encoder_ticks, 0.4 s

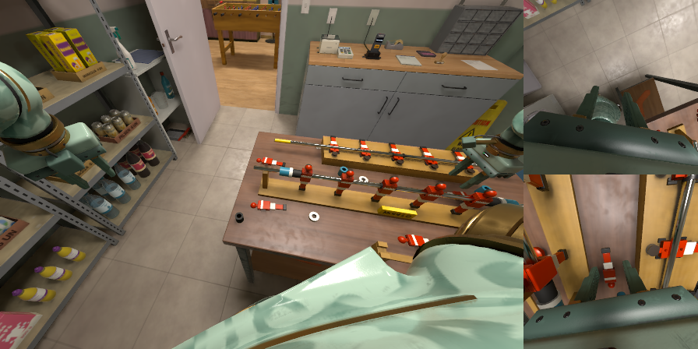R joints -32 65 56 67 106 -117 -69, 195 -751 82, 1 0 -100, 91 -42 1, 43. L joints 80 41 -60 106 125 -140 -51, 500 218 213, 19 6 -98, 32 -95 0, 42. Torso joints 369. Base. Head -23 50. Camera 125 -30 521, 59 -25 -77, -39 -92 0
1682,2790,2684,2807,3251,713,1264,43,2953,2510,1367,3249,3472,452,1472,42,369,0,0,2048,1787,2621

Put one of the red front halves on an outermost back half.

1694,2766,2683,2772,3209,741,1184,43,2953,2510,1367,3250,3472,452,1472,43,369,0,0,2048,1787,2621
